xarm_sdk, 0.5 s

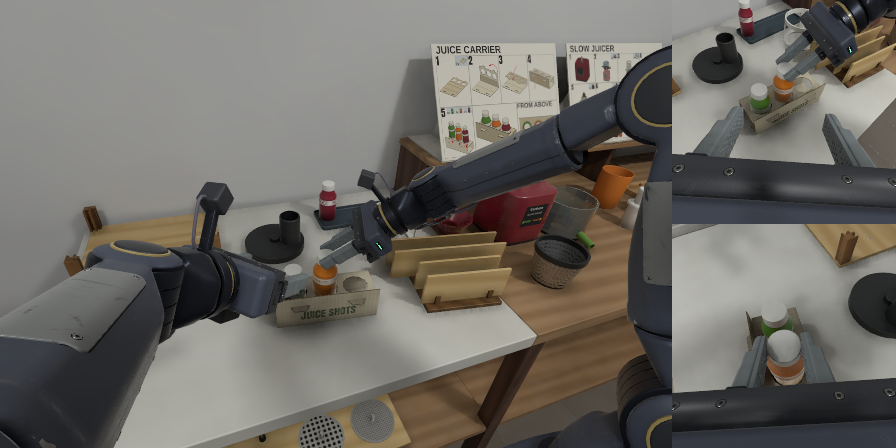R 541 -44 137, 41 66 -63, 85 -52 0, 33. L 448 105 233, 46 -70 -55, -84 -55 0, 80. Base. Camera 91 246 569, 69 -46 -56, -53 -84 5
right.set_servo_cartesian([541.0, -44.2, 137.5, -179.9, -51.2, 58.4])
right.set_gripper_position(254)
left.set_servo_cartesian([448.5, 105.2, 232.8, -179.9, -56.9, -57.1])
left.set_gripper_position(618)
base.move(0.0, 0.0, 0.0)

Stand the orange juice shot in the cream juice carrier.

right.set_servo_cartesian([540.3, -44.8, 106.7, -179.9, -51.2, 58.4])
right.set_gripper_position(0)
left.set_servo_cartesian([448.6, 105.2, 232.7, -179.9, -56.9, -57.1])
base.move(0.1, 0.0, 0.0)
